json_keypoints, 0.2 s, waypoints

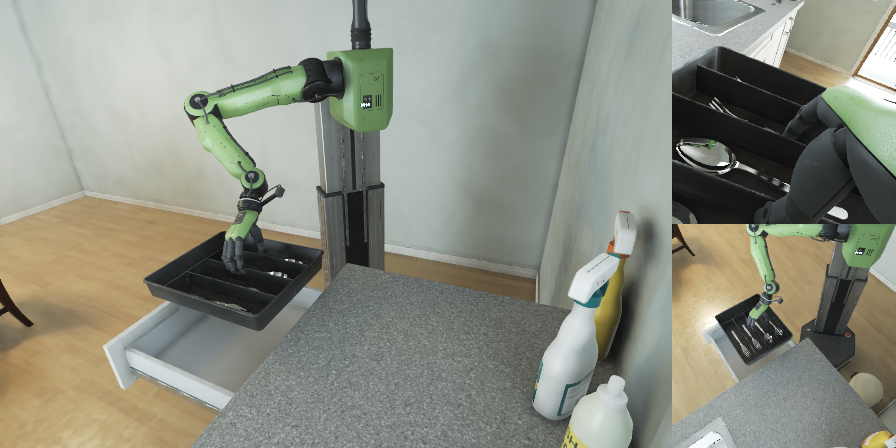R 391 -456 983, 28 10 -95, 67 -74 12, 66, tips 15 6 125, 20 87 125, 4 87 125, -13 88 122. Camera 1240 -481 1471, -86 26 -43, 32 95 -6
{"arm": {"points": [357.1, -467.6, 1097.9, 362.1, -423.9, 978.3, 419.4, -487.1, 988.5], "thumb": [15.3, 6.1, 124.6], "index": [20.2, 86.6, 125.4], "middle": [3.5, 87.4, 125.4], "ring": [-12.8, 88.3, 122.1]}}

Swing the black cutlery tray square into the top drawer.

{"arm": {"points": [357.8, -467.8, 1075.2, 367.6, -429.5, 956.4, 415.3, -482.0, 964.9], "thumb": [17.6, 52.1, 113.6], "index": [20.0, 61.0, 122.1], "middle": [4.0, 73.0, 123.0], "ring": [-12.5, 82.2, 121.8]}}
